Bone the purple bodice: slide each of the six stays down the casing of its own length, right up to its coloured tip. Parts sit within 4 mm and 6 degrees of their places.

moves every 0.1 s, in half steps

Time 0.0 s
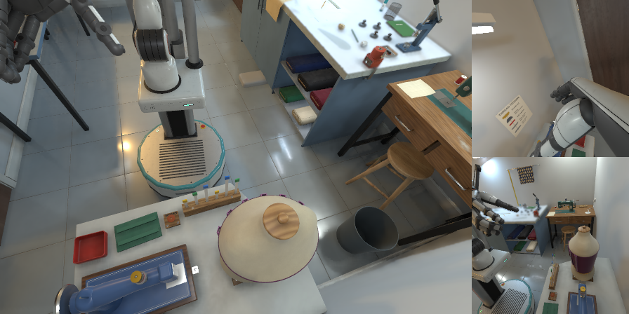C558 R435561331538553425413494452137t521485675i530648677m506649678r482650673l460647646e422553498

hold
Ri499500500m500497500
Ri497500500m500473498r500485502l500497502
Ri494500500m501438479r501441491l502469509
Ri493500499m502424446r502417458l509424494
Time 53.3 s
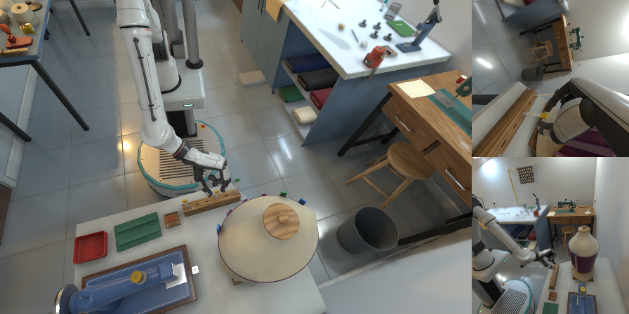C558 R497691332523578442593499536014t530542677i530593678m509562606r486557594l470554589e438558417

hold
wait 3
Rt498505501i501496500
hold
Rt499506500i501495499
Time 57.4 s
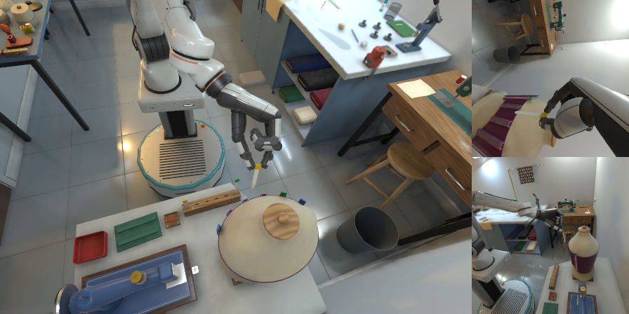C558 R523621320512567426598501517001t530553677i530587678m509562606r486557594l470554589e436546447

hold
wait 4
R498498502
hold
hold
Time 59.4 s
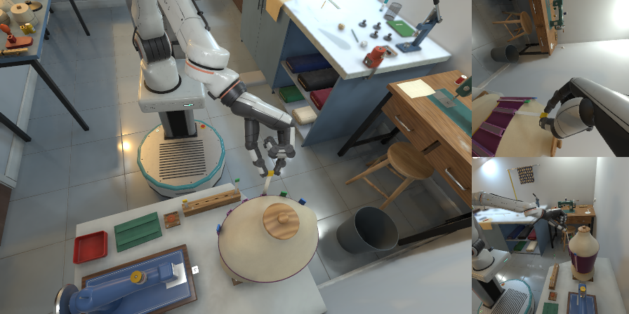C558 R532623317513566426598501518001t530553677i530587678m509562606r486557594l470554589e441548441

R501504496
R500502498
R500502498
R498504500
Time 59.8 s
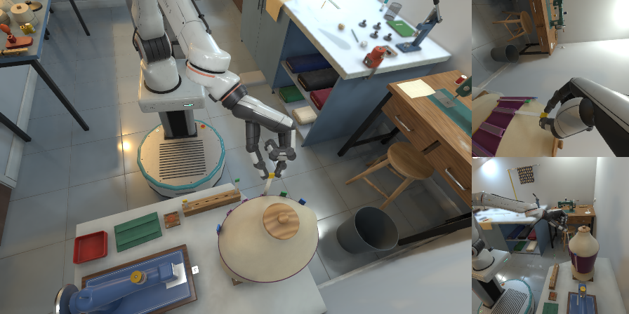C558 R532624316513566426598501518001t530553677i530587678m509562606r486557594l470554589e441549440

R497506503
hold
R496498501
R496498501
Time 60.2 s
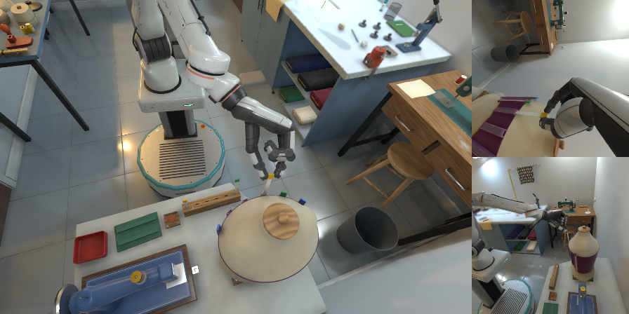C558 R532626316513566426598501518001t530553677i530587678m509562606r486557594l470554589e441549440

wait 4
R497496503
hold
hold
hold
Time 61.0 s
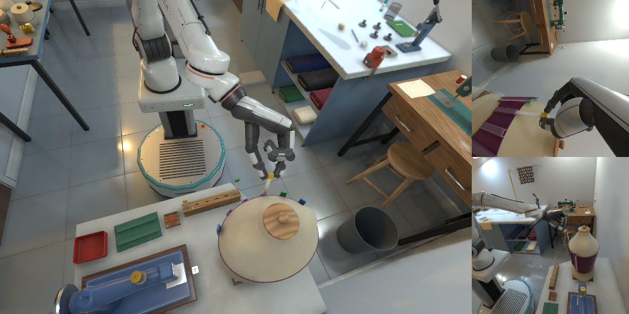C558 R532625316513566426598501518001t530553677i530587678m509562606r486557594l470554589e441549440

hold
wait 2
R496514499502500498500
R495532495502498498500
R494550493502498498500
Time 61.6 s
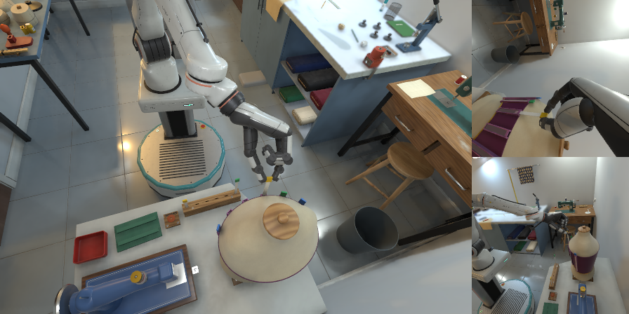C558 R532630315514567427598500518001t530553677i530587678m509562606r486557594l470554589e442549438

R494556493
R495562495
R497558497
R498546498
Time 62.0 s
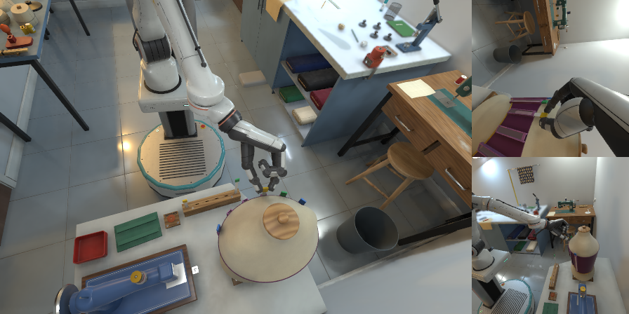C558 R532643314514567427598499518001t530553677i530587678m509562606r486557594l470554589e444551433

R498530500
R497512503
R497502503t499500500
Rt501500500
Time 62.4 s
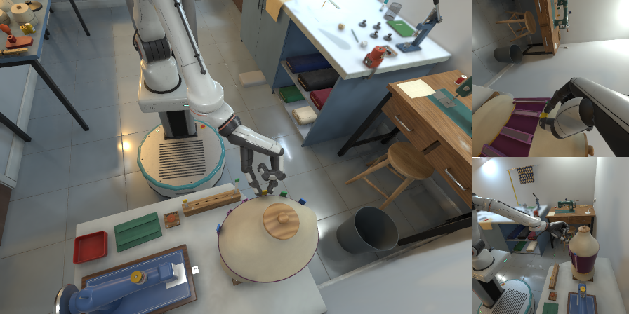C558 R532646314514567427598499519002t529552677i530587678m509562606r486557594l470554589e445552431

Rt501501500
Rt503494500i500503500
Rt504497499
Rt504497499i499503500
Rt501493500i500503500
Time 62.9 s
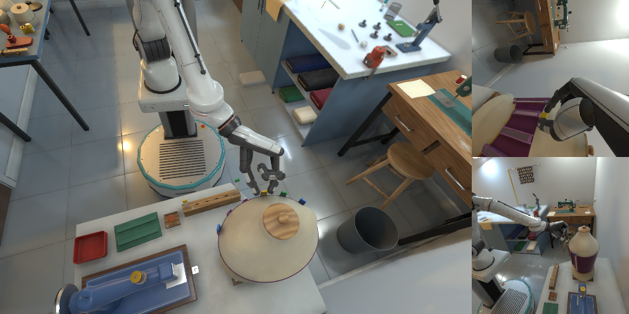C558 R531646314514567427598499518007t533548677i530590678m509562606r486557594l470554589e445552431

Rt498494500i500503500
hold
Rt498499500
Rt498500500i500501500
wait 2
